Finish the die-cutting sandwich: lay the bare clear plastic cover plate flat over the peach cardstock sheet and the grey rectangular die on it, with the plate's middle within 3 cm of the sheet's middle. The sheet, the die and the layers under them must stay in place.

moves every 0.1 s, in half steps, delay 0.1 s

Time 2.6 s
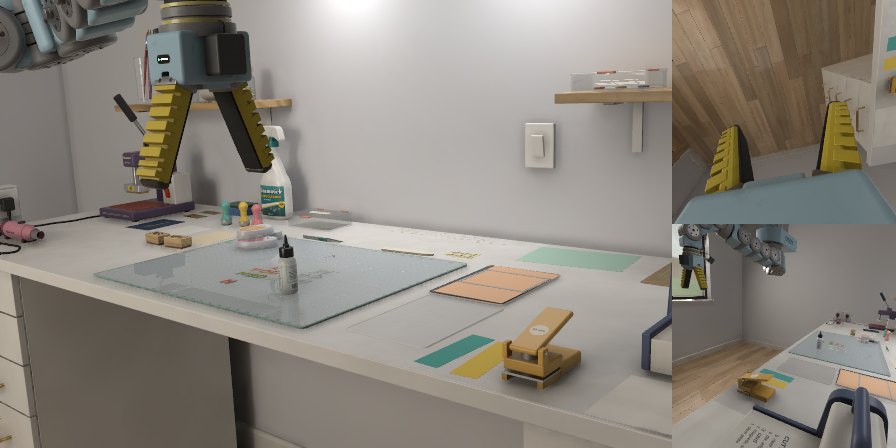C510 R465521431500600500567500574092e437458481

hold
B504500505
B514500519
B527500537
B538499551
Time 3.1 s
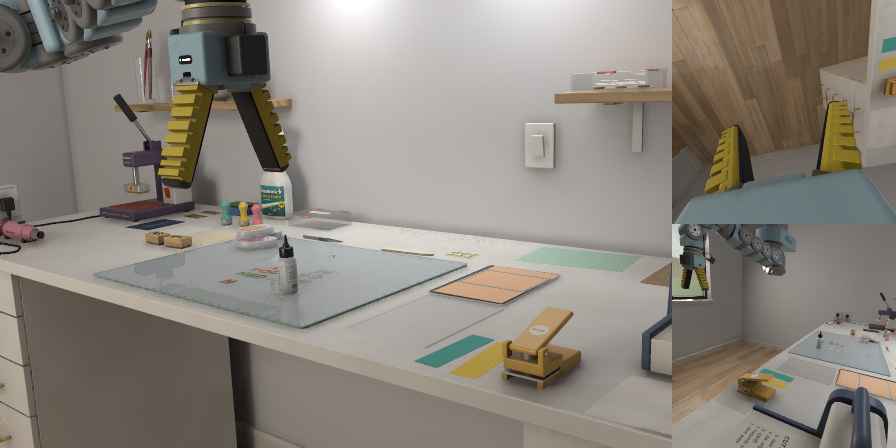C510 R472521434500600500565500576092e441459482

B544498559
B544496560
B539494554
B531494543
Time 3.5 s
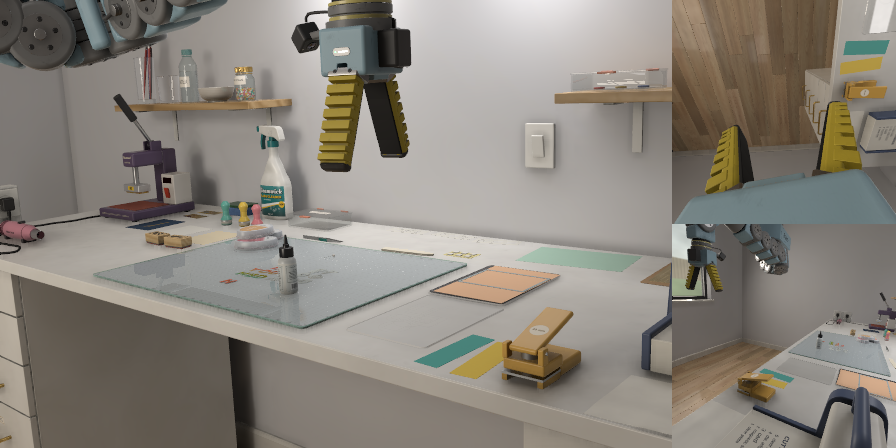C510 R506521449500600500550500587092e465459490

B519496527
hold
hold
hold
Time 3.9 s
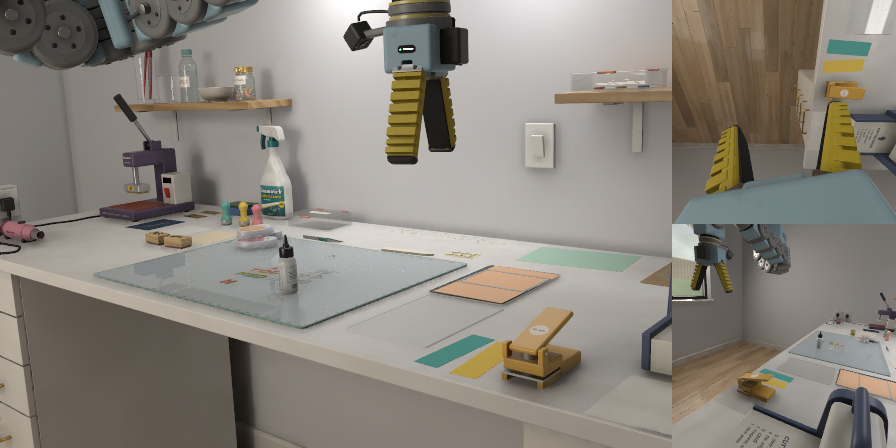C510 R517521455500600500544500590092e477459495

hold
hold
R519516507494504504460
R543530515485510507460
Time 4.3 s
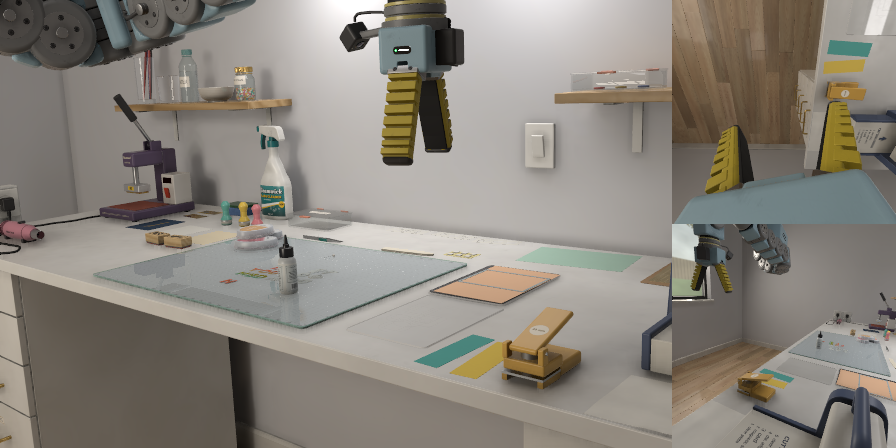C510 R517522455500600499545501589092e476458495

R562544525477514506460
R572554530473516506460
R575558540474516502474
R573558546476514498500
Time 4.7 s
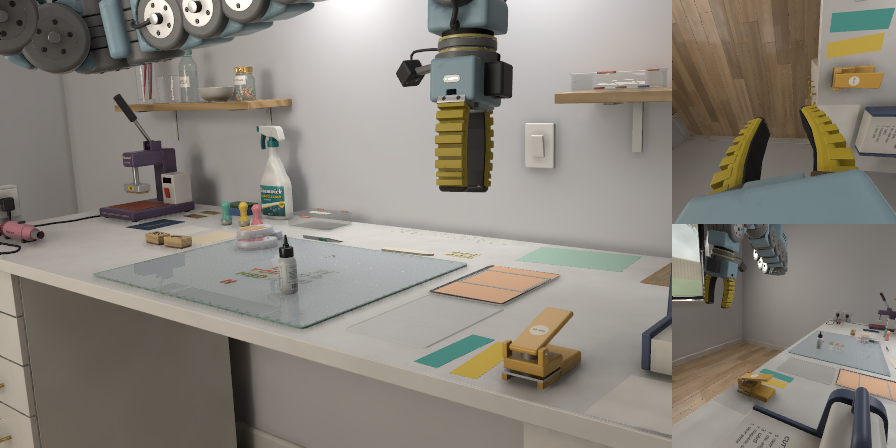C510 R531532461493598483553518583039e486466502

R566560553479514492500
R562558559481512485500
R549558572488510479500
R536556577492506477500
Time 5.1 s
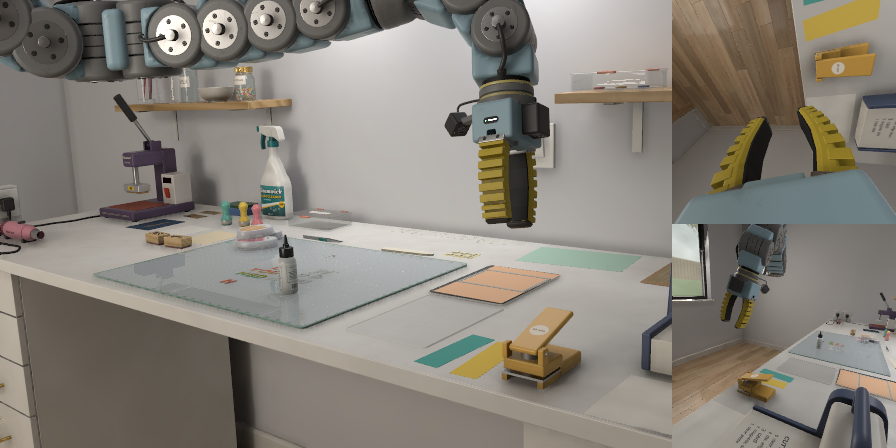C510 R545544474496595469563526573038e494477513

R523548572498504476500
R509542565502500478500e455590533
R499540560505498480500e452574520
R495538562509498483500e449558512
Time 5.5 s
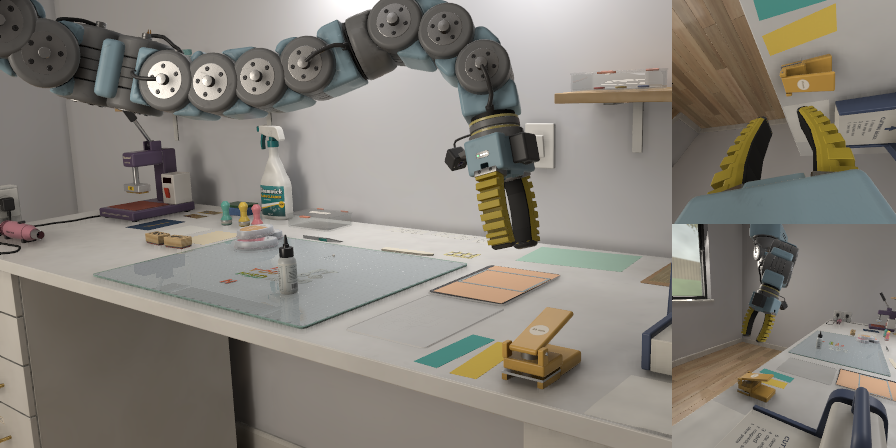C510 R549554489511594469568516571038e488496523

R490534557511498483500e446552500
R486530559515498483500
R480532559517498485500
R477536560519496485500
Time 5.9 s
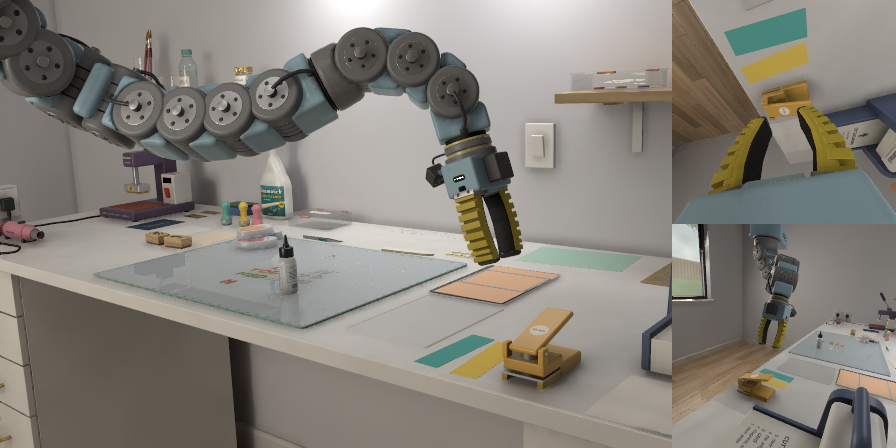C510 R546561502523595478568500573038e477508523

R473540566523494486500
R467544570527494488500
R462546573533494488500
R458548577537492491500
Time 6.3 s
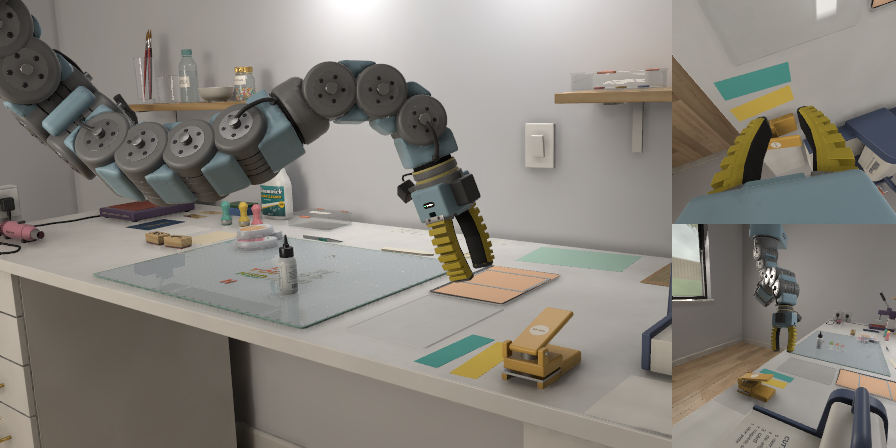C510 R539569517533594495565481574038e465520512

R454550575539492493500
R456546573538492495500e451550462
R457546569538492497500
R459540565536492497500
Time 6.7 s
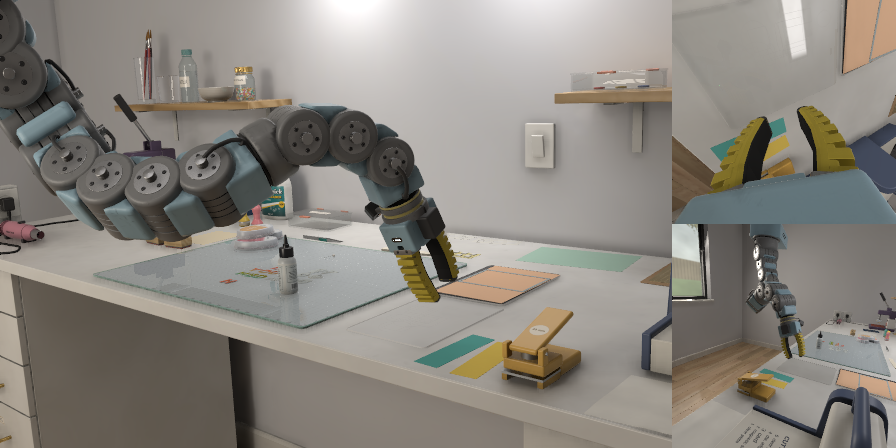C510 R529580534536591521559460570038e454532503

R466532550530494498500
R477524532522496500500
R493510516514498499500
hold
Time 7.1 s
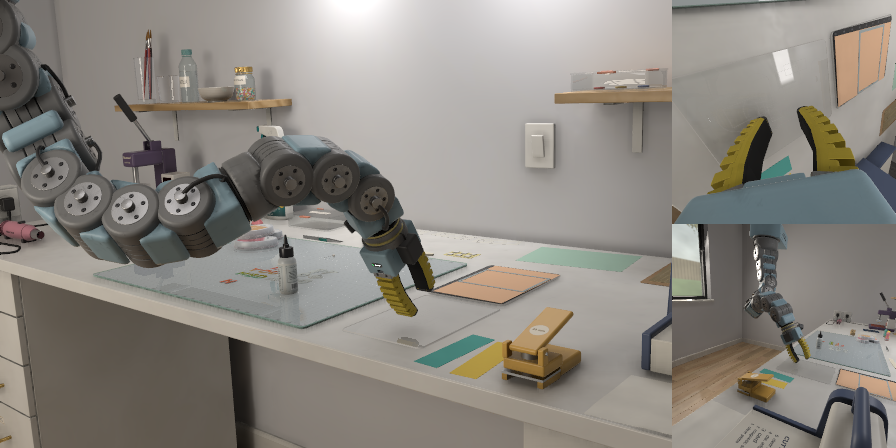C510 R522586544536585539556447563038e446542500

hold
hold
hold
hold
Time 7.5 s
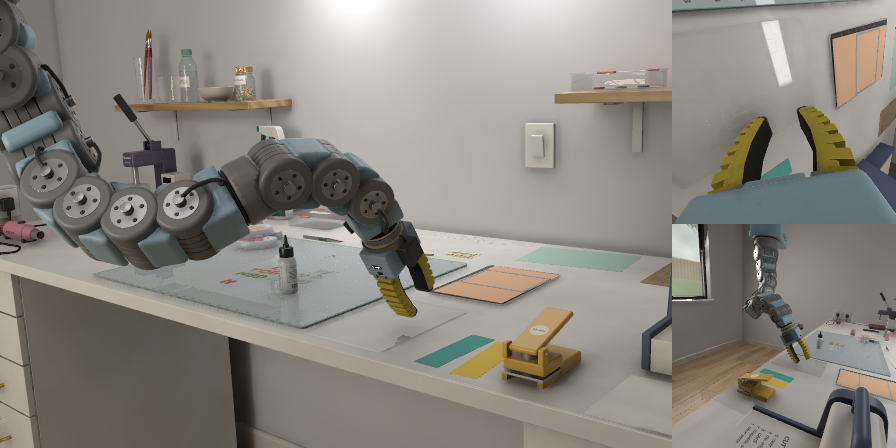C510 R522586544536584541556446562038e446543500

R474506496502500496500
R448510492507500492500
R433516489509500493500
R445512490511500493500
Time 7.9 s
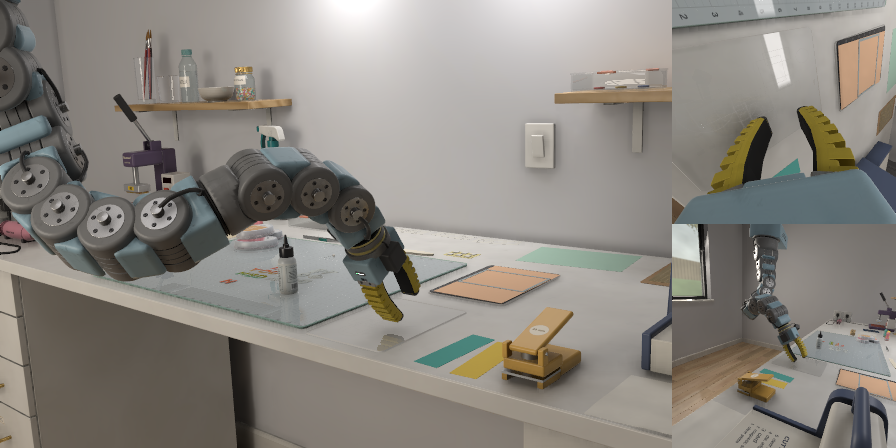C510 R515588542539582543554442561038e439546496

R465514491513500489500
R484512493517500485500e451526480
R487506489517500487500
R480504478513500489500
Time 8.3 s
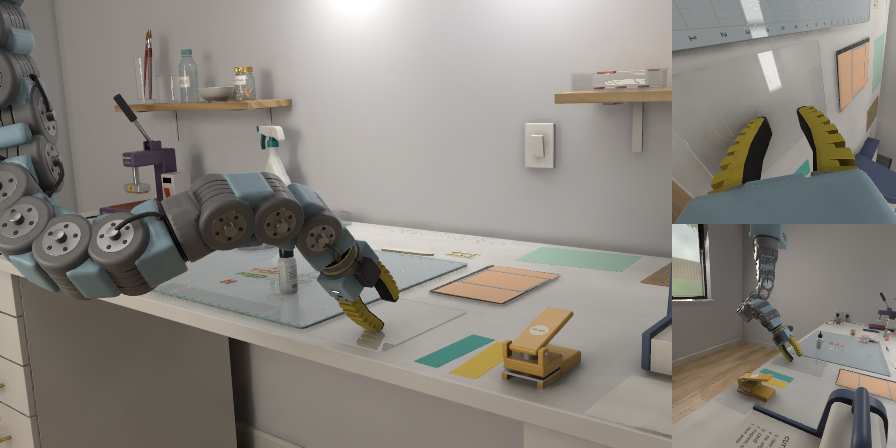C510 R509590541546573551549432554038e426551491

R472502472513500487500
R471502466513500487500
R467502463513500489500
R467502465513500489500
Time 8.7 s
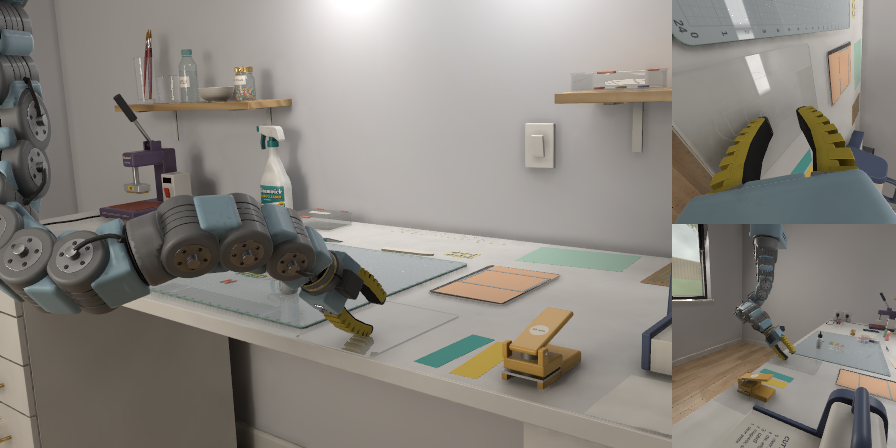C510 R503589534552563557542423547037e415556486

R465502465513500489500
R465500463513500489500
R459492457519498483500
R452484450526498478500
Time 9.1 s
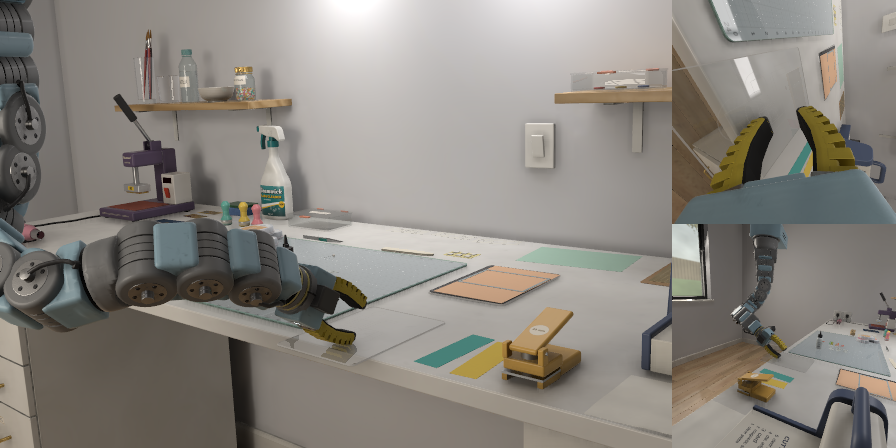C510 R496588526558552563535415538037e403561483

R441486437526500476500e428538501
R437496431526500476500e434540503
R446518442528498474500e457548513
R465534461528498474500
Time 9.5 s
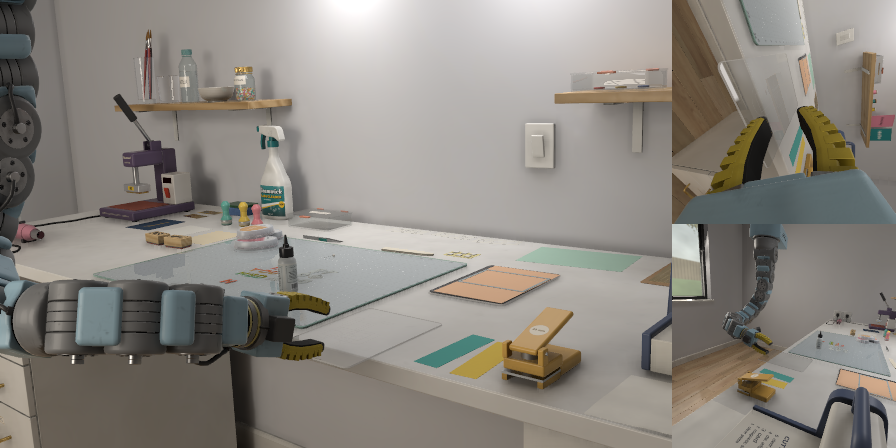C510 R483587512565527571519404520038e388569483

R482544479526500476500
R490542493524500478500
R500522502515498485500
R502504500
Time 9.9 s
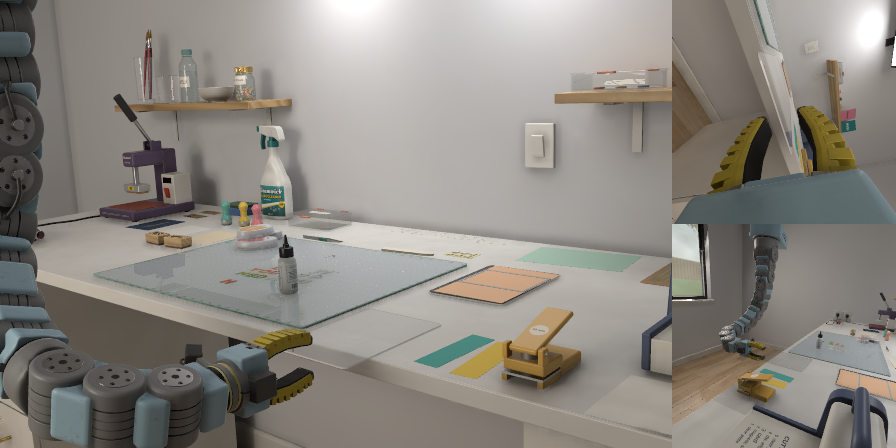C510 R479596508567500574500400500038e387580488

hold
R498502502
hold
hold
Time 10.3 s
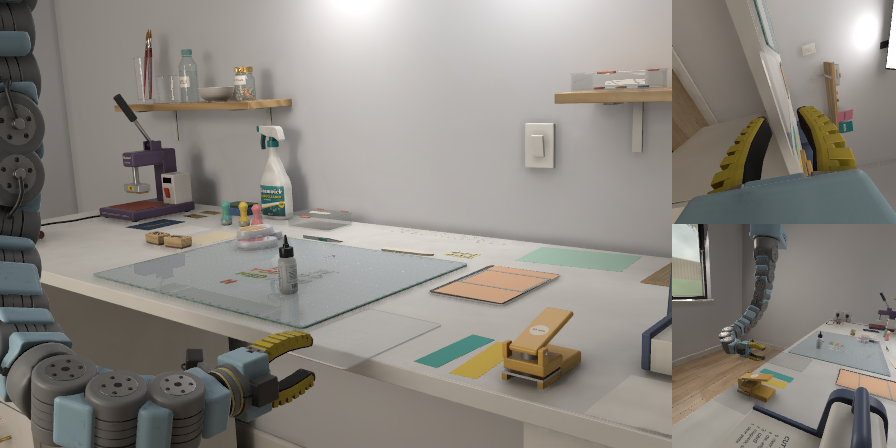C510 R479596508567500574500400500038e389580488

R505504516500502500500
R510506531
R514504533500502500500
R516502521500502500462
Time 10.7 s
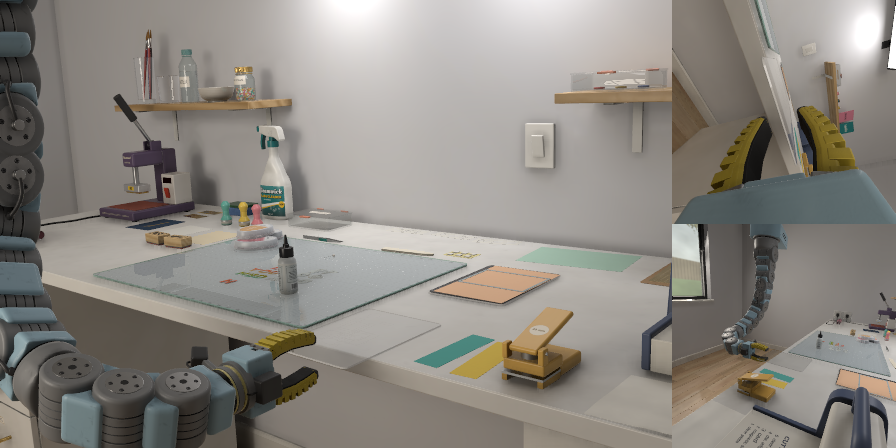C510 R481597513567500574500400500038e389581491

R513500513
R508498507
hold
hold
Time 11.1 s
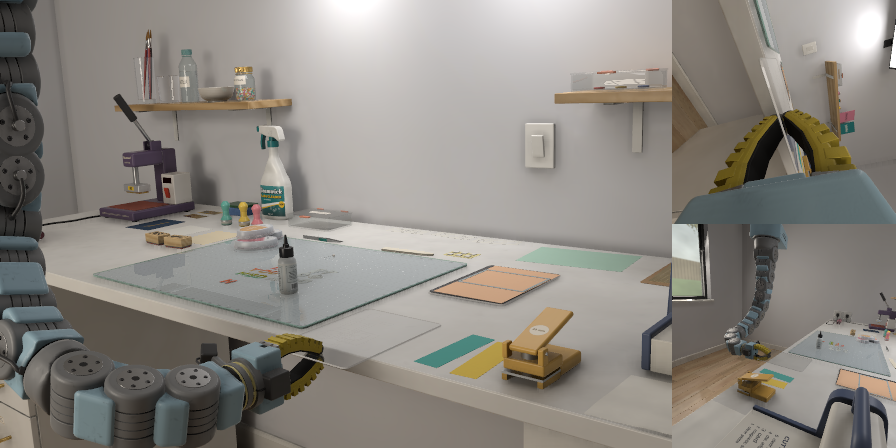C510 R483597515568500573500400500001e390582493

R502476502
R504450504
R513428511
R523414520e506478500
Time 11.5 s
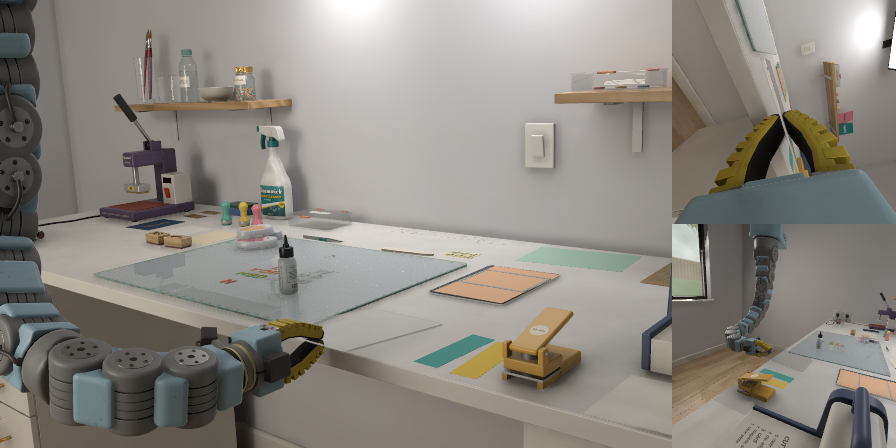C510 R484589516568501573501400501000e389580494

R541416537e522480504
R554434552
R568450561
R571464566500500500500
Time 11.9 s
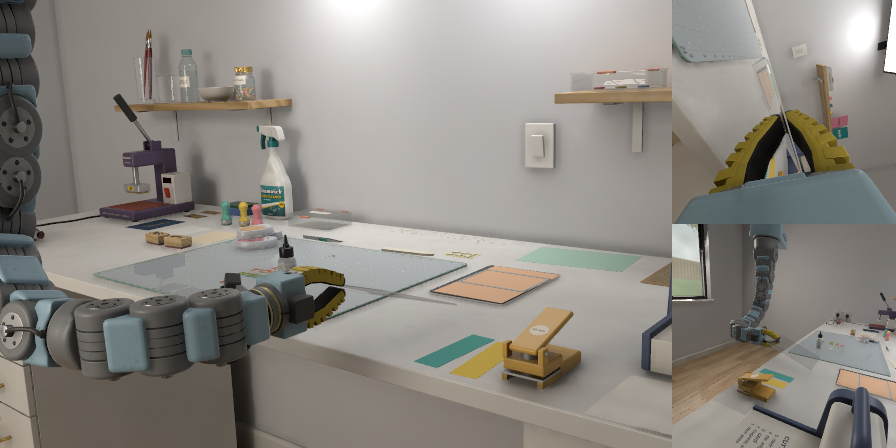C510 R494573525568500574500400500001e394576495

R575476570
R575482572498500502500
R577488570496502504500e566486525
R577492570496502504500e568484525
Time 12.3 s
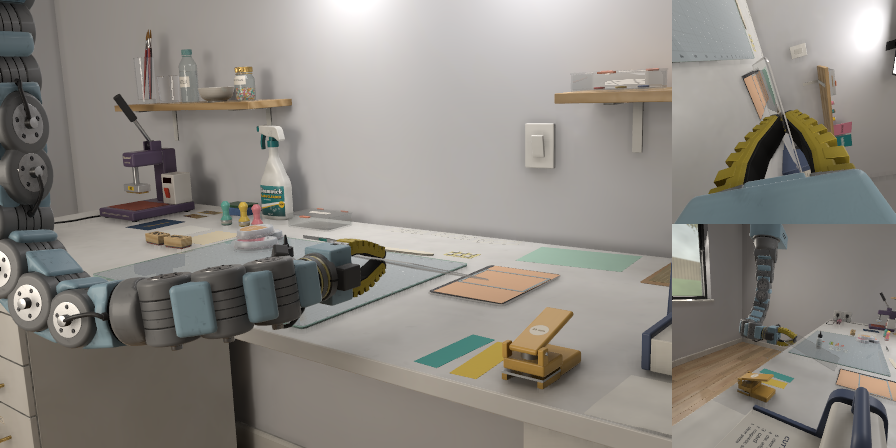C510 R510568541567502574501400502001e408574501

R575496572498500504500
R577498572498500504500
R579498570496502504500
R577502570494502506500
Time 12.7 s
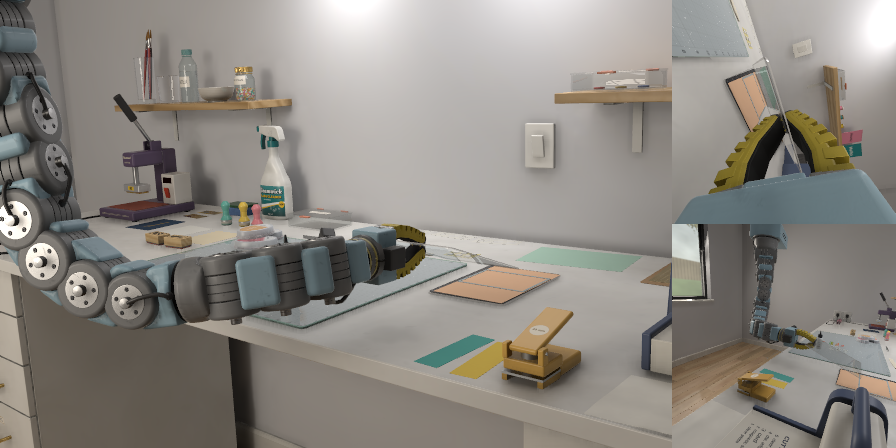C510 R527567557567505574503400504001e425570509

R577504572
R575504570496502504500
R569506563496502506500
R562506557496500506500
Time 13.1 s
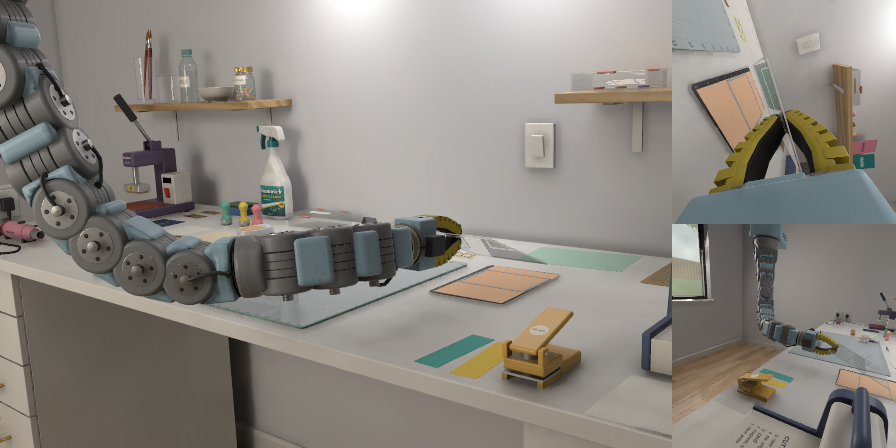C510 R544568572567509574506400507001e442565519

R547506546496500504500
R534506531
R517504517
hold
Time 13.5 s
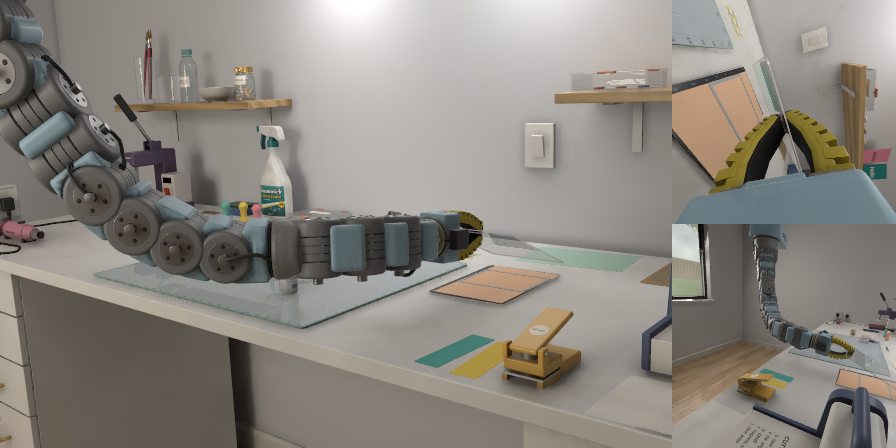C510 R553569581566511574508401508001e453559526

hold
hold
R502508500500500500500
R500516500498500502500
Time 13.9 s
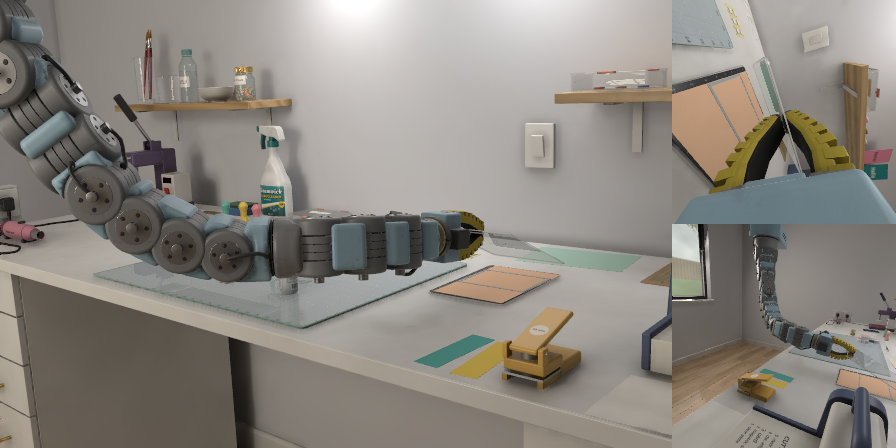C510 R553569582566512574508401509001e453559527

R498520498496500504500
R496522496494500506500
R492528493487500511500
R489536489481500517500
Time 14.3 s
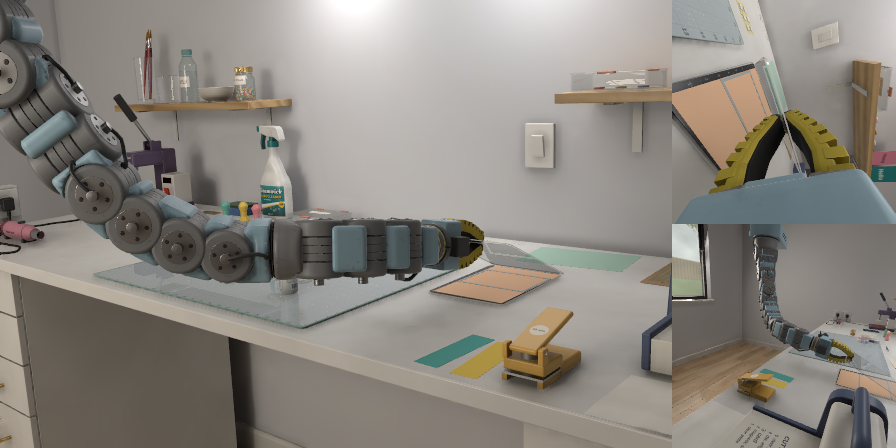C510 R553574581566518573512402513001e453559526

R489546487476500522500
R491550487476500524522
R493544491476500522500e513476493
R494534494479502518500e512476497
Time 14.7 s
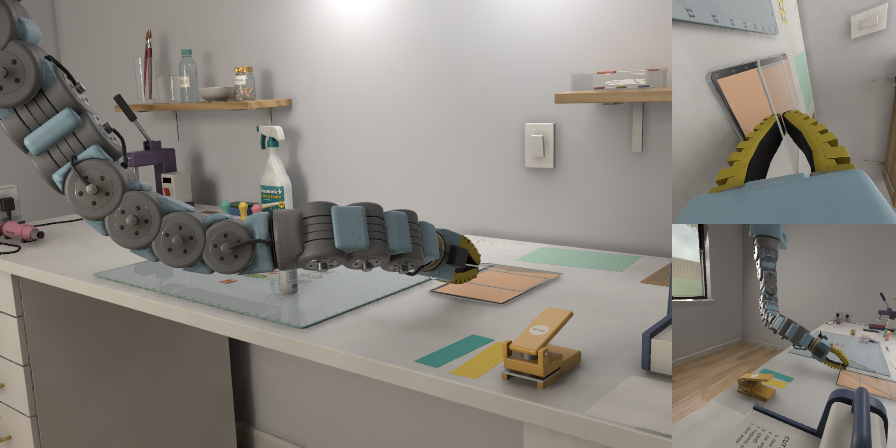C510 R550584578561541568527409530009e454557525

R498514498487502511500
hold
R500500500
hold
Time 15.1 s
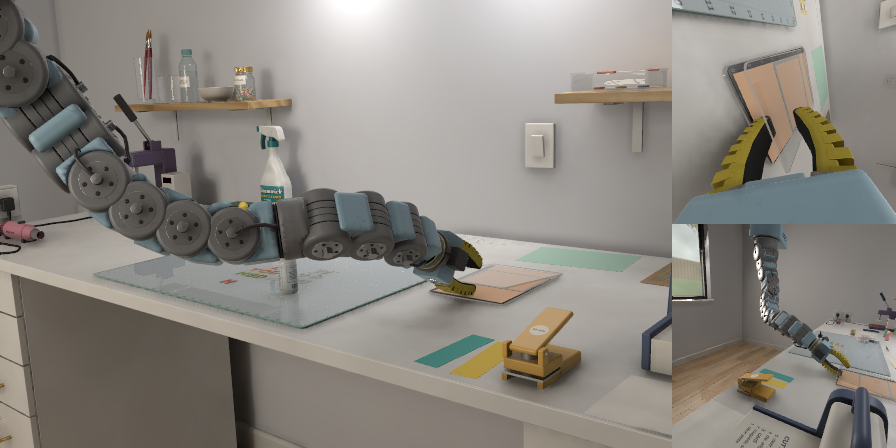C510 R550587577558550564533413537029e456554525

hold
hold
R496502498489498511500
R494506496476498522500
R498506494472500524500
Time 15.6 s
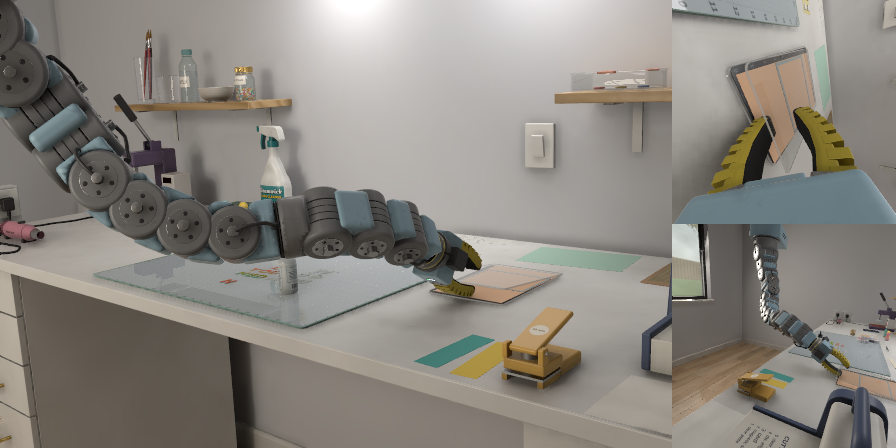C510 R549588577556554563536416540029e457553525

R494510494474500524500
R495508492476502522500
R495506492481502519500
R495504492487500513500
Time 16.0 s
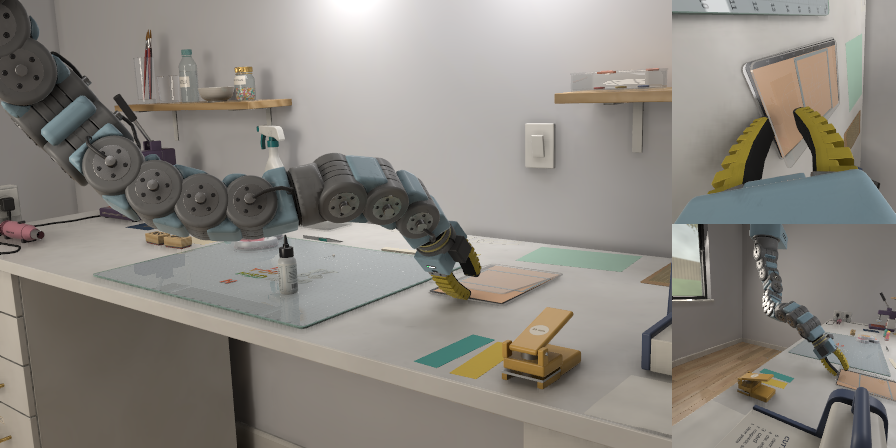C510 R548590576545573551549432554029e463543529

R493502491489498509500
R491490489
R487476485498500502526
R480454476
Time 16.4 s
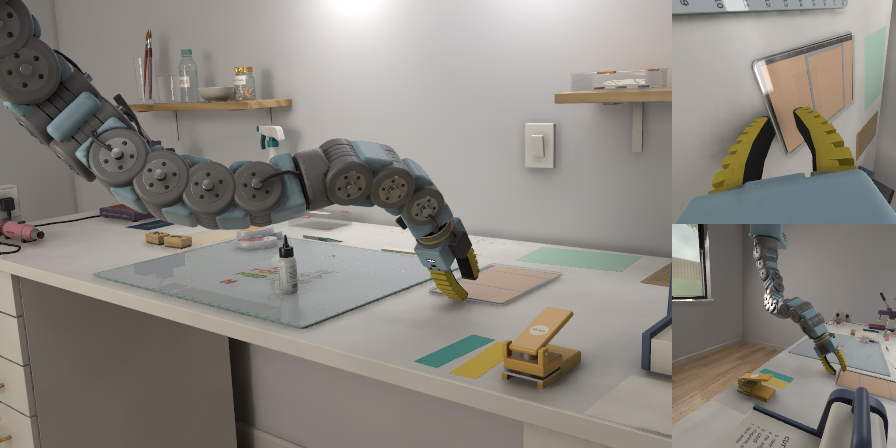C510 R546590574540580545553440559029e465540530

R472432470500500500540
R469416466502500500540
R467414463502498502526e490462441
R476426470
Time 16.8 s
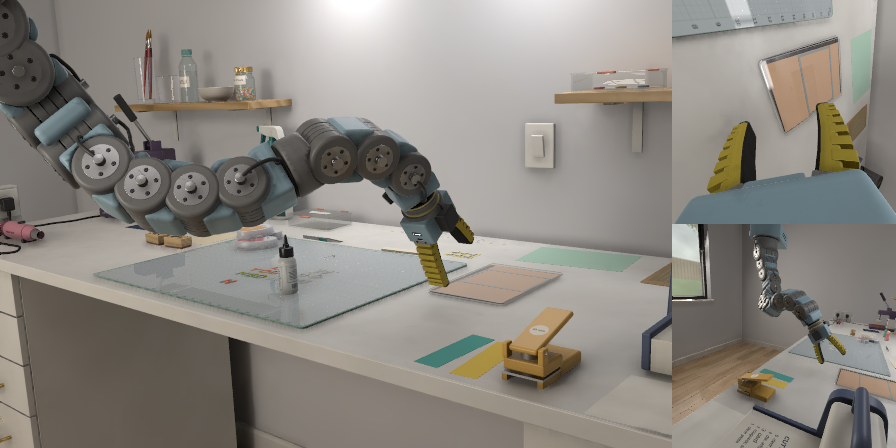C510 R540576567541580544553440559085e461537520

R482448479
R491472489
R498490498
hold
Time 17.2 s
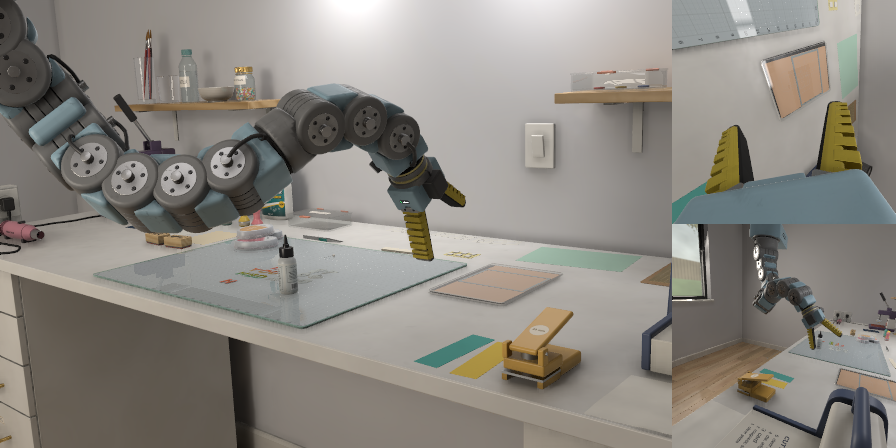C510 R536563562541580544553440560092e460531513

hold
hold
hold
hold
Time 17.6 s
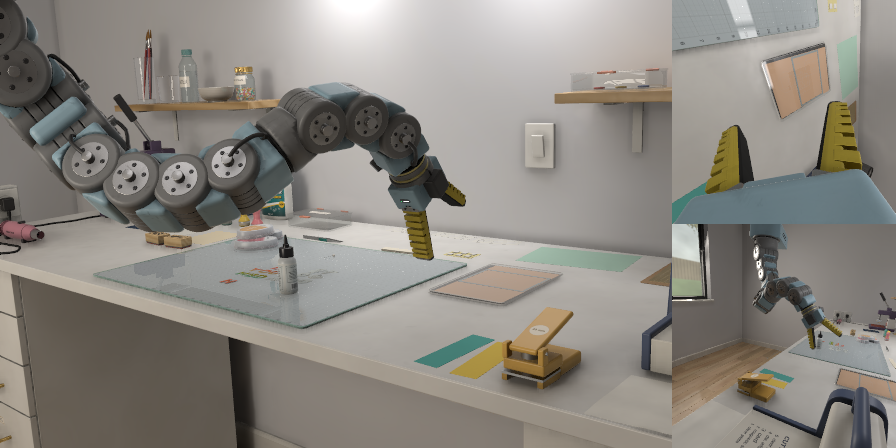C510 R536563562540580545553440559092e460531513

hold
hold
hold
hold
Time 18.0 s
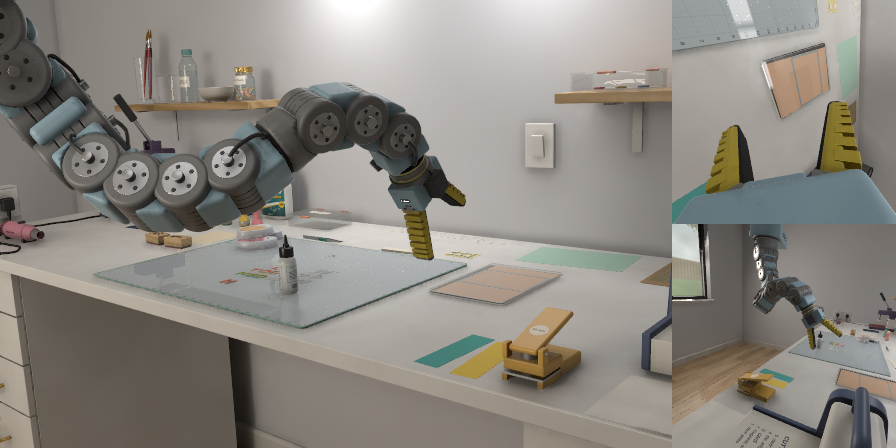C510 R536563562540580545553440559092e460531513

hold
hold
hold
hold
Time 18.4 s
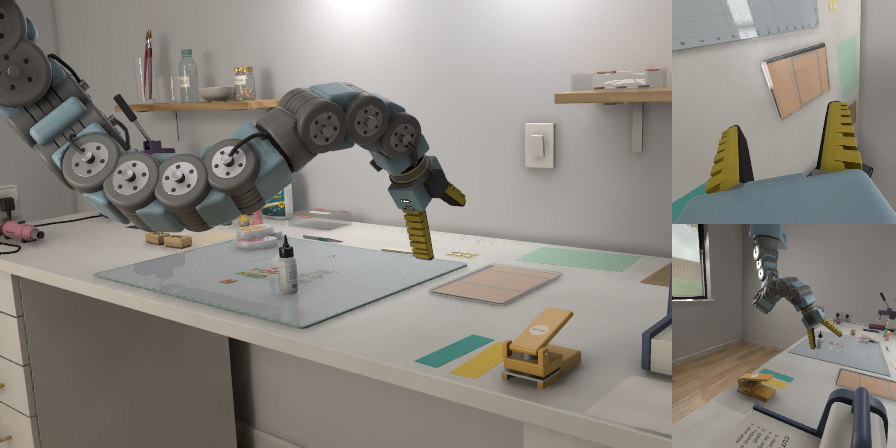C510 R536563562540580545553440559092e460531513

done
